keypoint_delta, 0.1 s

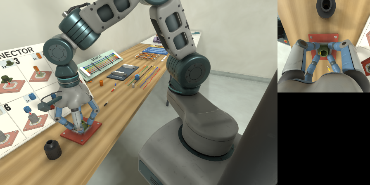R -205 367 400, 0 100 0, -36 0 93, 42, tips 0 -31 157, 31 0 158, 0 31 157, -31 0 157. Base. Camera 405, 1 51 86, 100 -1 0

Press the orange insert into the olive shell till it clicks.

R500490500501500496498500504t500500500i499500500m500500500r499500500 B500500500
